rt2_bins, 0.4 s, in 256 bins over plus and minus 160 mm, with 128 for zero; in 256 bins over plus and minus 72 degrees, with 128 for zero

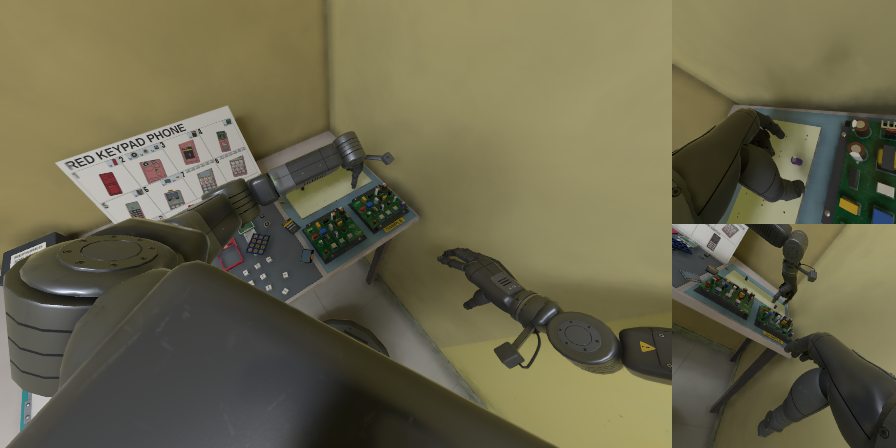R 330 -148 905, 19 23 -95, 63 72 30, 96, tips 15 -12 123, 21 106 124, 4 106 125, -13 107 122, -28 104 102. L 587 213 851, 0 0 -100, -97 -26 0, 44, tips 15 -6 124, 16 -88 126, 6 -43 74, -10 -40 66, -22 -39 60. Base. Head 26 57. Camera 60 30 1423, 48 24 -85, 44 -90 -1

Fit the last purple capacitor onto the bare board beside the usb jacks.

0 128 128 128 128 128 128 0 128 128 128 128 128 128 128 128 128 128 128 128 128 128 128 128 128 126 128 128 128 205 128 118 128 128 141 128 128 128 128 128 128 128 128 128 128 128 128 128 128 128
